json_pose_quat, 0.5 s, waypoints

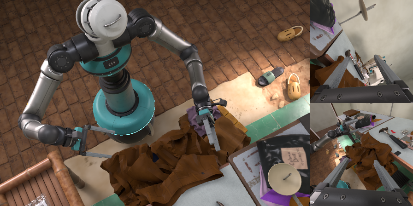R 415 -150 931, 36 75 -55, 79 -56 -24, 80. L 587 206 881, 96 -28 5, -14 -30 94, 80. Camera 898 -113 2144, -41 14 -90, 45 89 -7
{"right": {"position": [0.415, -0.150, 0.931], "rotation": [0.307, -0.806, -0.355, -0.360], "gripper": 0.080}, "left": {"position": [0.587, 0.206, 0.881], "rotation": [0.500, 0.611, 0.316, 0.526], "gripper": 0.080}}

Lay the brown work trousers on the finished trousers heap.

{"right": {"rotation": [0.308, -0.806, -0.355, -0.360]}, "left": {"position": [0.598, 0.036, 0.836], "rotation": [0.367, 0.808, 0.195, 0.417]}}
